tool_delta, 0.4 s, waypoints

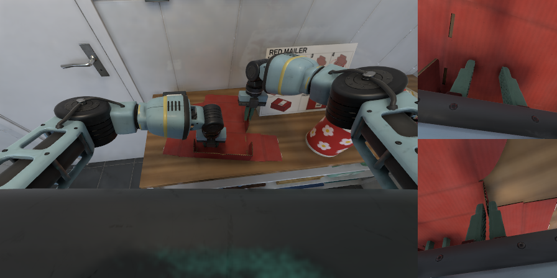R 182 493 438, 0 97 -24, 100 -1 -5, 7. L 9 538 318, 0 99 14, 100 0 -2, 40. Base. Head 0 57. Camera 554, 0 84 54, 100 0 0

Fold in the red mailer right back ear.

R501500501500500500497 L498499512500500500501 B500500500 E499500
